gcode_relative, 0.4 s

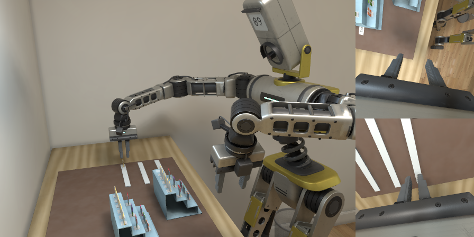R 536 -390 77, 0 0 -100, 98 -18 0, 15. L 444 243 221, -9 -33 -94, -98 18 3, 52. Base. Camera 856 816 605, -41 -86 -29, -90 43 -2

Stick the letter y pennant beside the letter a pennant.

T1 G91 G1 X2.5 Y-14.7 Z-2.6
